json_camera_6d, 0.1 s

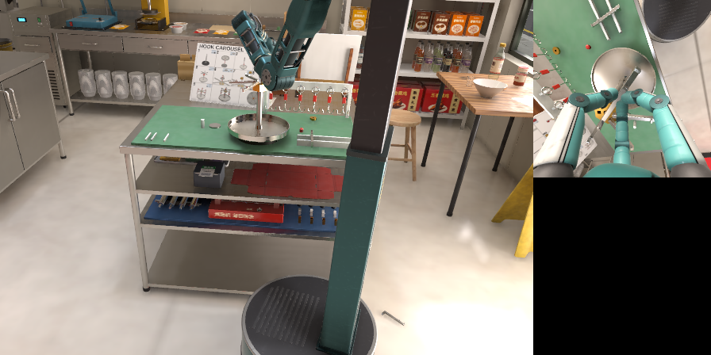R 5 -379 1649, 11 80 59, -86 37 -34, 3, tips 0 -15 152, 6 4 149, -6 4 149. Base. Camera 1558, 4 -87 -49
{"arm": {"position": [0.005, -0.379, 1.649], "rotation": [0.493, 0.472, -0.731, -0.863, 0.372, -0.341], "gripper": 0.003, "thumb": [0.000, -0.015, 0.152], "index": [0.006, 0.004, 0.149], "middle": [-0.006, 0.004, 0.149]}, "base": [0.000, 0.000, 0.000]}

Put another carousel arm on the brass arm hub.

{"arm": {"position": [0.005, -0.377, 1.650], "rotation": [0.497, 0.466, -0.732, -0.861, 0.370, -0.350], "gripper": 0.000, "thumb": [0.000, 0.002, 0.143], "index": [-0.007, -0.004, 0.140], "middle": [0.007, -0.004, 0.140]}, "base": [0.000, 0.000, 0.000]}
